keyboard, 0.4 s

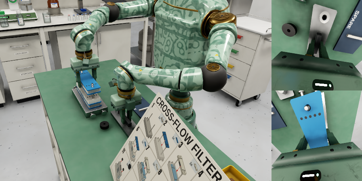R -202 484 856, 1 100 0, -87 1 -49, 58. L -22 564 702, 0 100 0, 88 0 48, 16. Base. Camera 591, 2 52 86, 100 -3 0

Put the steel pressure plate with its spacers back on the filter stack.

R> f9 x10 L> x16
